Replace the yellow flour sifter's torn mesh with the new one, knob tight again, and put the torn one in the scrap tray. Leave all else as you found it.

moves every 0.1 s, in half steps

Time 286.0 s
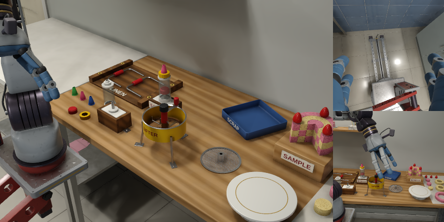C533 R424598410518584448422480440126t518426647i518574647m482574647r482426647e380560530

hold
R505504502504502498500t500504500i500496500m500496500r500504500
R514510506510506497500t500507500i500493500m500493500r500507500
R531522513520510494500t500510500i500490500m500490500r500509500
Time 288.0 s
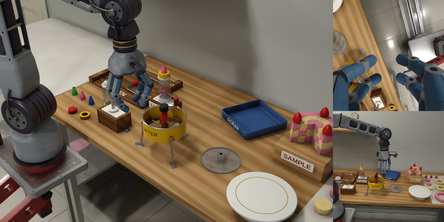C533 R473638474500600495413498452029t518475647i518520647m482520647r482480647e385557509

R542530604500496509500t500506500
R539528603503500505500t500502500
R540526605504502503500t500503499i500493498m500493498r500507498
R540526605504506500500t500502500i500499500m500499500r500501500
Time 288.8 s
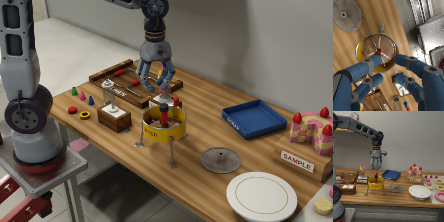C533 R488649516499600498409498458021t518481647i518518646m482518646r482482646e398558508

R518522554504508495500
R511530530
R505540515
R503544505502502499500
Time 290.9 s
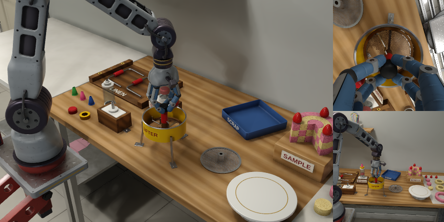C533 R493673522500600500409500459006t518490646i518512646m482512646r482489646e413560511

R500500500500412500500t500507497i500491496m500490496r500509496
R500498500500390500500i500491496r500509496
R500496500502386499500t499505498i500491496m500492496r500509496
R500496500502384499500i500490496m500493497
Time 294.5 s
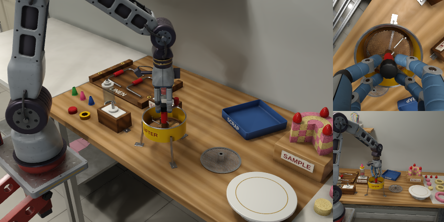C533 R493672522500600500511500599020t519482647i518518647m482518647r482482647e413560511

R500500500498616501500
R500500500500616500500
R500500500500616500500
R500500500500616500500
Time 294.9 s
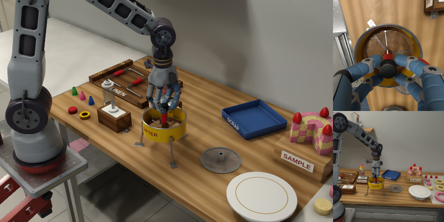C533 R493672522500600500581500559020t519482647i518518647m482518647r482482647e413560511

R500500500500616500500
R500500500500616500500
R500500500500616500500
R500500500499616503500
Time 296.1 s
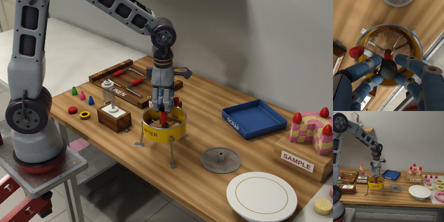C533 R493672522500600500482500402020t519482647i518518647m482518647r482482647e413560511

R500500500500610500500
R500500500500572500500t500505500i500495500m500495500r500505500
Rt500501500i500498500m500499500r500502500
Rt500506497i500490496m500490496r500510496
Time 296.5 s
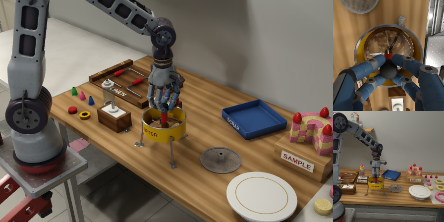C533 R493672522500600500428500431009t519488647i518513647m482513647r482488647e413560511

Rt500512495i500482492m500482492r500518492
R500500500500492500500t500506498i500491496m500490496r500510496
R500498500500454500500t500506498i500490496m500489496r500511496
R500498500500412500500t499507497i500489495m500488495r500512495
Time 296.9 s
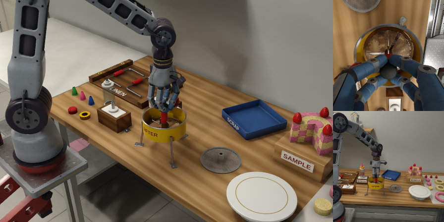C533 R493673522500600500437500422002t519491645i518509645m482510645r482491646e413560511

R500498500500388500500
R500498500502384499500
R500498500502384499500i500488495m500487494r500513494
R500498500502384499500i500487494r500514493
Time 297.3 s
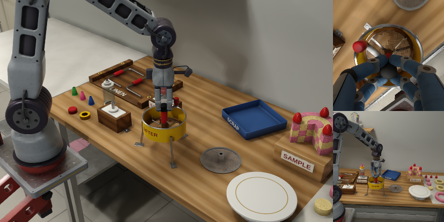C533 R493672522500600500512500401001t519492645i518509645m482509646r482491646e413560511

R500498500500384500500
R500498500500384500500i500488495r500513494
R500498500502384499500i500489495
R500498500502384499500
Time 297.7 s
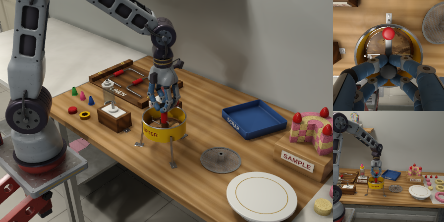C533 R493672522500600500581500442001t519492645i518508645m482509645r482491646e413560511

R500498500502384499500
R500498500500382500500t500506497m500488495r500512495
R500498500500382500500
R500498500502384499500i500490495
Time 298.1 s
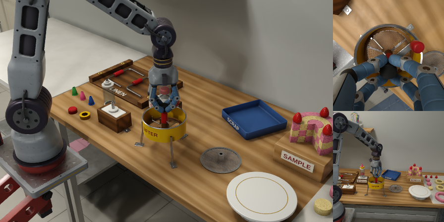C533 R493672522500600500598500521000t519492645i518508645m482509645r482491646e413560511

R500498500502384499500m500489495
R500498500500384500500i500490495
R500498500500384500500r500512494
R500498500500384500500m500488495
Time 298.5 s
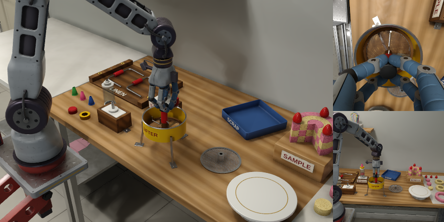C533 R493672522500600500551500586000t519492645i518508645m482509645r482491646e413560511

R499498498502384499500
R500498500502384499500
R500498500500384500500
R502498499500382500500
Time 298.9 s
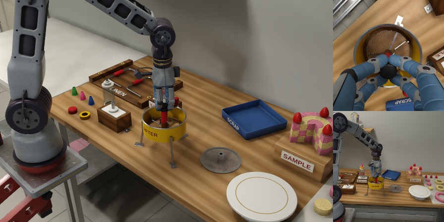C533 R493672522500600500471500596000t519493644i518508645m482509645r482491645e413560511

R502498499500382500500
R502498499500384500500t499505498i500489495
R500498500500384500500t499502499i500494497m500493497r500507497
R502498499500398500500t499494501i500503500m500502500r500498500
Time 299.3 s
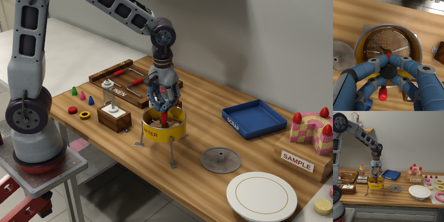C533 R493672522500600500410500543000t519493644i518508645m482509645r482491645e413560511

R502498499500476500500t499490502i500509501m500508501r500492501
R502498499500560500500t499489502i500510501m500509501r500491501
R500500500500606500500i500509501m500508500r500491501
R498500501498616501500t500497501i500504501m500504501r500496501
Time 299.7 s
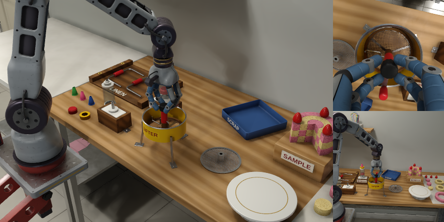C533 R493672522500600500420500560020t518482646i518518646m482518646r482482646e413560511

R498500501498616501500t500500501i500501500m500501500r500499500
R500500500500616500500t500501500i500499500m500499500r500501500
R500500500500616500500
R500500500500616500500
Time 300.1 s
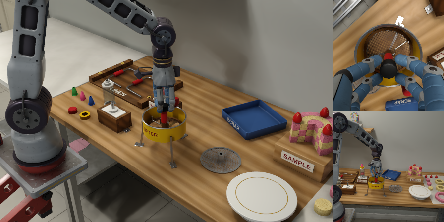C533 R493672522500600500490500600020t518482647i518519646m482519647r482482647e413560511

R500500500498616501500
R500500500500616500500
R500502500500616500500
R500500500500618500500
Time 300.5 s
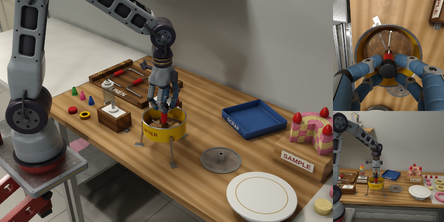C533 R493672522500600500566500575020t518482647i518518646m482518647r482482647e413560511

R500500500498616501500
R500500500500616500500
R500500500500616500500
R500500500500616500500
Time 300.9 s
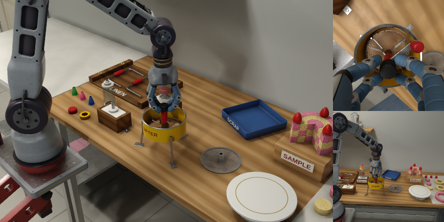C533 R493672522500600500600500501020t518482647i518518646m482518647r482482647e413560511

R500500500500616500500
R500500500500616500500
R500500500498616501500
R500500500498616501500
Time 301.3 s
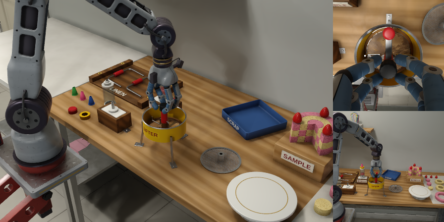C533 R493672522500600500569500427020t518482647i518518646m482518647r482482647e413560511

R500500500500618500500
R500500500500618500500
R500500500500616500500
R500500500498616501500t500502500i500499500m500498500r500502500
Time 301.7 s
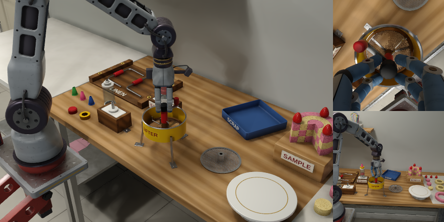C533 R493672522500600500492500400020t518482647i518518646m482518647r482482647e413560511

R500500500498616501500t500505500i500496500m500495500r500505500
R500500500500608500500t500505500i500496500
R500500500500570500500t500505500i500496500m500495500r500505500
R500500500500528500500t500504500i500496500m500495500r500504500
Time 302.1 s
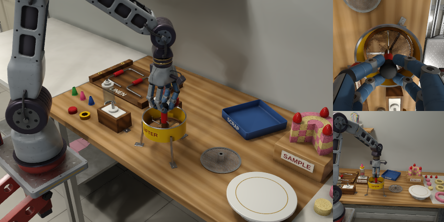C533 R493672522500600500429500429011t518488647i518514646m482514647r482487647e413560511

Ri500496500
Rt500506497i500491496m500491496r500510496
R500500500500492500500t500510494i500485493m500485492r500516492
R500500500500454500500t500507496i500490495m500489494r500512494
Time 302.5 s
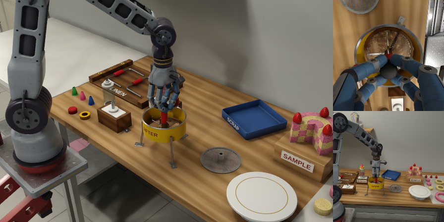C533 R493672522500600500429500430002t518492645i518510645m482509645r482490646e413560511

R500498500500412500500t500506498i500492497m500490496r500511496
R500496500500388500500t500507498i500491497m500490496r500510496
R500496500502384499500t500508497i500489496m500488495r500512495
R500496500502384499500i500488495r500513494
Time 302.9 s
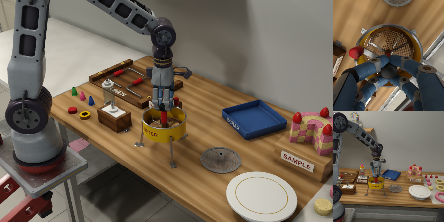C533 R493672522500600500492500400000t519494645i518509645m482508645r482492645e413560511

R500496500502384499500i500489495m500489495r500512495
R500496500500384500500t499504498i500492497m500492497r500509497
R502496499500384500500t499503499i500494498m500494498r500507498
R502496499500384500500t499502499i500496498m500495498r500505498
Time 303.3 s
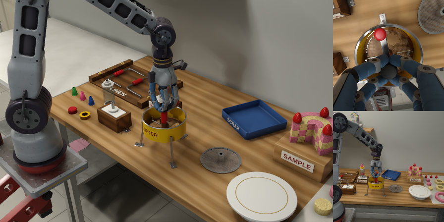C533 R493672522500600500568500426000t519493645i518509645m482508645r482492646e413560511

R500498500502384499500t499501500i500497499m500496499r500504498
R500498500502382499500t499501500i500498500m500498500r500503499
R500498500500382500500t499500500i500499500m500499500r500502499
R500498500500384500500i500499500
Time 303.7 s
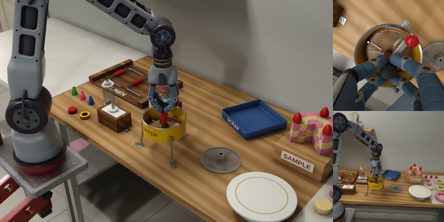C533 R493672522500600500600500501002t519492646i518509646m482508646r482491646e413560511

R500498500500384500500r500501500
R500498500500384500500t500499500i500499500m500500499
R500500500500384500500i500500499
R500500500501384502500i500501500
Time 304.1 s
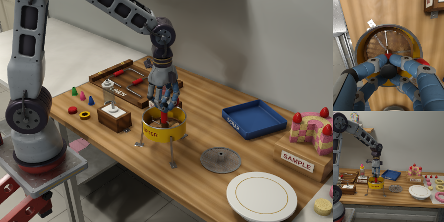C533 R493672522500600500567500574003t519491646i518510646m482509646r482491647e413560511

R500498500501384502500r500501499
R500498500502384499500i500499500m500499500
R500498500502382499500t499501500i500498500r500502499
R500498500500382500500i500497499m500498499r500503499
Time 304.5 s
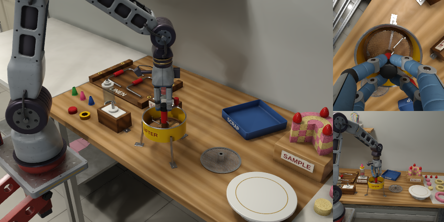C533 R493672522500600500491500600003t519491646i518510646m482509646r482491646e413560511

R500500500500384500500
R500498500502384499500i500499499m500498499r500502499
R500498500502384499500m500499500
R500498500500384500500t500498500i500501500m500501500r500499500
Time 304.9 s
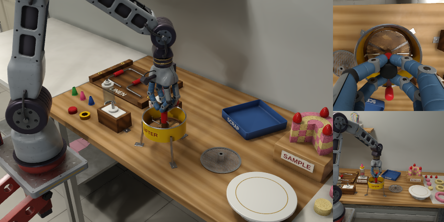C533 R493672522500600500420500560003t519491646i518510646m482509646r482491646e413560511

R500498500500398500500t500494500i500505500m500506500r500494500
R500500500500474500500t500491500i500507500m500509500r500492500
R500500500500560500500t500492501i500507501m500509501r500492501
R500500500500606500500
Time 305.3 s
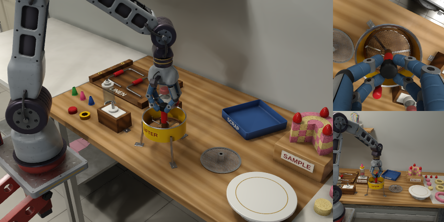C533 R493672522500600500409500542017t519483647i518516646m482516646r482484646e413560511

R500500500500616500500t500499500
R500500500498616501500
R500500500498616501500
R500500500500616500500
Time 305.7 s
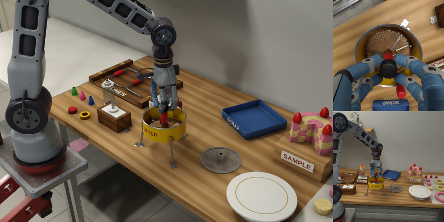C533 R493672522500600500469500595020t519482647i518518647m482518647r482482647e413560511

R500500500500616500500m500499500
R500500500500616500500
R500500500498616501500
R500500500498618501500
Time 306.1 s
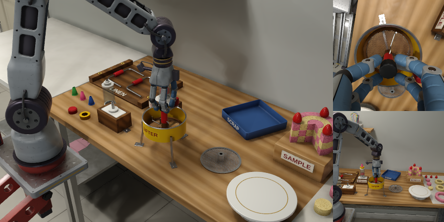C533 R493672522500600500550500587020t519482647i518518647m482518647r482482647e413560511

R500500500500616500500
R500500500500616500500
R500500500500616500500
R500500500500616500500
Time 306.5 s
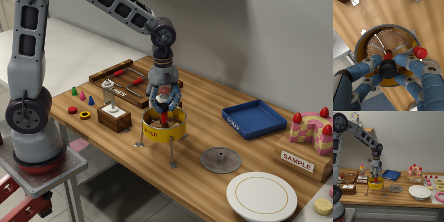C533 R493672522500600500598500522020t519482647i518518647m482518647r482482647e413560511

R499500498500616500500
R500500500498616501500
R500500500498616501500
R500500500500616500500
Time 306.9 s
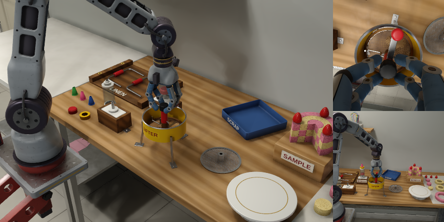C533 R493672522500600500582500443020t519482647i518518647m482518647r482482647e413560511

R500500500500616500500
R500500500500616500500
R500500500498616501500t500502500i500497500m500498500r500503500
R500500500498618501500t500505500i500494500m500495500r500506500
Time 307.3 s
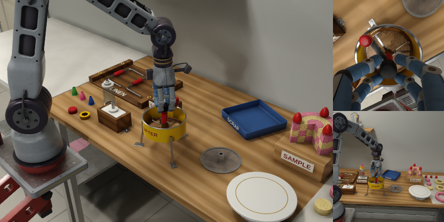C533 R493672522500600500514500401019t519483647i518518647m482517647r482482647e413560511

R500500500500610500500m500495500
R500500500500570500500t500505500i500494500m500495500r500506500
R500500500500528500500t500503499i500494498m500495498r500506498
Rt500508496i500487494m500487494r500514494
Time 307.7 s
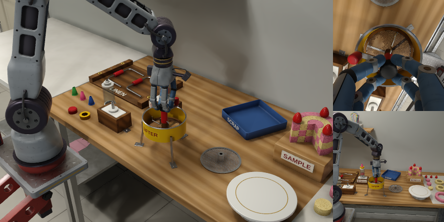C533 R493672522500600500462500408007t519489646i518511647m482512647r482488647e413560511

Rt500510496i500484493m500484493r500516493
R500498500500492500500t500506498i500490496m500490496r500511495
R500498500500454500500m500492497r500509496
R500498500500410500500r500508497
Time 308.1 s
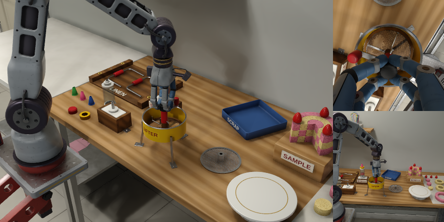C533 R493672522500600500473500404000t519492645i518508645m482508645r482492646e413560511

R500496500500388500500t499503499i500493497m500493498
R500496500502384499500
R500498500502384499500m500493497
R500498500502384499500t500504498i500492497
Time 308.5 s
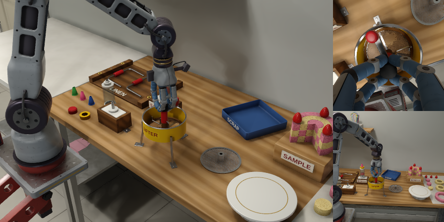C533 R493672522500600500552500414000t519492645i518508645m482508646r482491646e413560511

R500498500500384500500
R500498500500384500500t500503499i500494498m500495498r500507497
R500498500500384500500i500495498r500506498
R500498500502384499500t499502499m500496498
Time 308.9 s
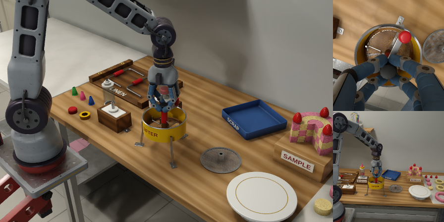C533 R493672522500600500598500480000t519492645i518508646m482508646r482491646e413560511

R500498500502384499500t499502499i500496498r500505498
R500498500500384500500t499501500m500497499r500505498
R500498500500382500500i500497499r500504498
R500498500500382500500
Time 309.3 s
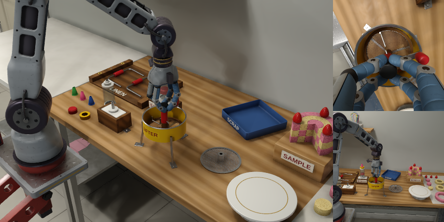C533 R493672522500600500581500559001t519491646i518508646m482509646r482491646e413560511

R500498500502384499500m500497499
R500498500500384500500i500497499m500498499r500503499
R500498500500384500500t500501500i500498500m500499500
R500500500500384500500i500499500r500502500
